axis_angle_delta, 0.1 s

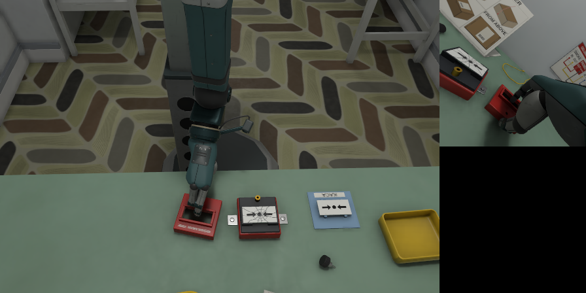R -32 -507 29, -7 -24 -97, -17 -95 25, 26, tips 15 18 124, 15 75 126, 7 44 74. Base. Camera 15 -859 701, -1 60 -80, 100 3 1

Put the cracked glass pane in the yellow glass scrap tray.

position: 0.0 0.0 1.7; rotation: 0.14 0.62 -0.77 0.1; gripper: 2.6; thumb: 0.0 0.0 0.0; middle: 0.0 0.0 0.0
base: 0.0 0.0 0.0
